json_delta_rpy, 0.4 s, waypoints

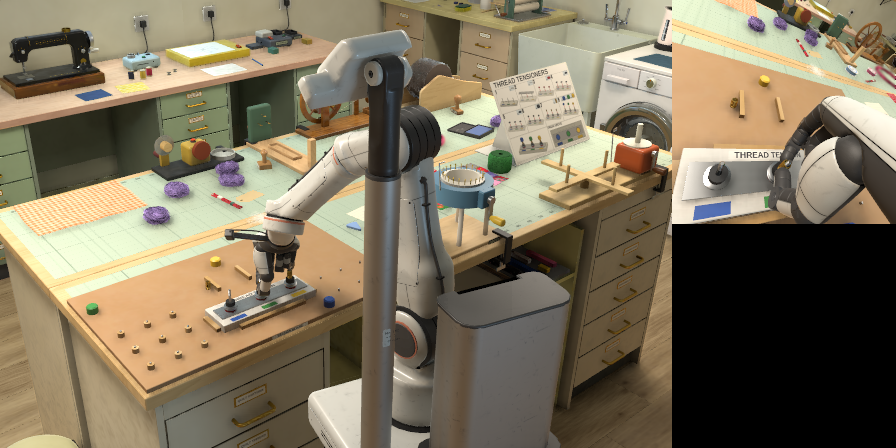R 563 144 59, 3 12 -99, 96 -28 0, 0, tips 24 51 154, 26 79 157, 9 64 89, -14 61 79, -31 59 72. Base. Camera -973 645 1042, 81 -37 -45, -41 -91 0

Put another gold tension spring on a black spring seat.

{"arm": {"position": {"x": 1.0, "y": 0.6, "z": 22.7}, "grip": 0.03, "thumb": {"thumb_x": -0.1, "thumb_y": -2.6, "thumb_z": 0.2}, "index": {"index_x": -0.1, "index_y": 2.5, "index_z": -0.4}, "middle": {"middle_x": 0.0, "middle_y": -0.3, "middle_z": -0.1}, "ring": {"ring_x": -0.4, "ring_y": -0.3, "ring_z": 0.0}, "little": {"little_x": 0.7, "little_y": -0.3, "little_z": 0.5}}, "base": {"forward": -0.1, "left": 0.0, "turn_left": 0.0}}
